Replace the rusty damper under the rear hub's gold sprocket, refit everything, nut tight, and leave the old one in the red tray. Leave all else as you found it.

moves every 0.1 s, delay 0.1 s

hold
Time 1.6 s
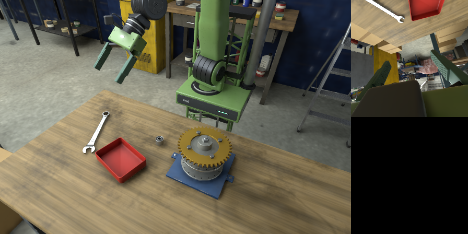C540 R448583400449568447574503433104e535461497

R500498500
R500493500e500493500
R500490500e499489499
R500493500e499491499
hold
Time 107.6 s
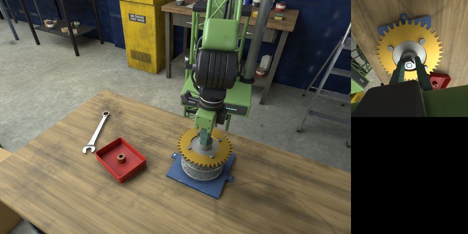C540 R525621366500600501468501405026e537470440

R500500500500460499500
R500500500500460500500
R500500501500460500500
R500500500500461500500
R500500500500461500500
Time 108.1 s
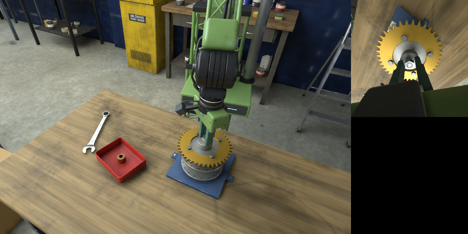C540 R525621366500600501544501410026e537470440

R500500500500460500500
R500500500500460499500
R500500500500469499500
R500500500500485500500
hold
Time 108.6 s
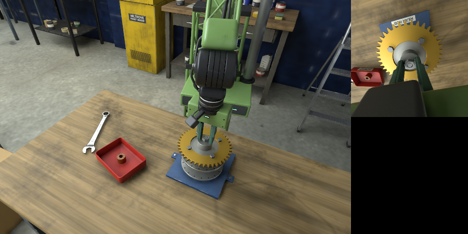C540 R525621366500600501592500461026e537470440

hold
hold
R500500500500501500474
hold
R500500500500500500500
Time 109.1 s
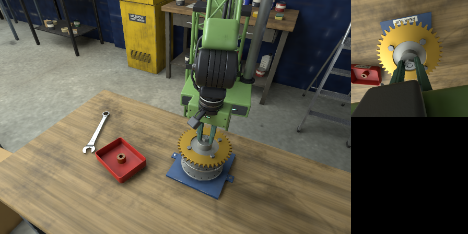C540 R525621366500600501593500463020e537470440

hold
hold
hold
R500500500500509500500
R500500500500526500500
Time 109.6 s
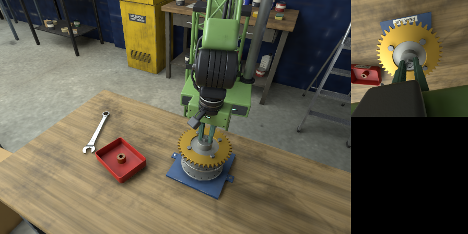C540 R525621366500600501591500458018e537470440

R500500500500537500500
R499500500500539501500
R499500500500540501500
R500500500500540500500
R500500500500540501500
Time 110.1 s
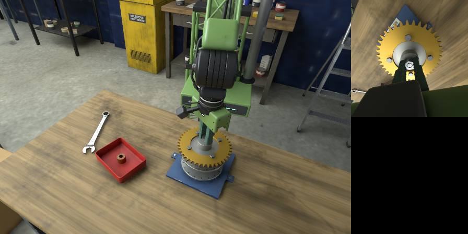C540 R525621366500600500545500411018e537470440

R499500500500540501500
R499500500500540500500
R499500500500540500500
R500500500500540501500
R500500500500540501500
